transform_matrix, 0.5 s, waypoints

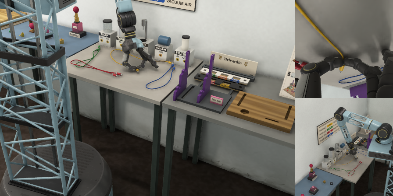R 418 -323 9, -21 -29 -93, 62 -78 11, 0, tips 0 -12 157, 30 110 167, 0 8 161, -30 104 172. Camera -1152 -865 830, 82 25 -52, 31 -95 3
matrix: 0.757 0.619 -0.209 0.418 0.556 -0.778 -0.293 -0.323 -0.344 0.106 -0.933 0.009; gripper: 0.000; thumb: 0.000 -0.012 0.157; index: 0.030 0.110 0.167; middle: 0.000 0.008 0.161; ring: -0.030 0.104 0.172

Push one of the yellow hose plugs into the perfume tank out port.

matrix: 0.682 0.715 -0.154 0.426 0.647 -0.688 -0.329 -0.310 -0.341 0.125 -0.932 0.055; thumb: 0.000 -0.005 0.153; index: 0.030 0.094 0.176; middle: 0.000 -0.006 0.153; ring: -0.030 0.092 0.178
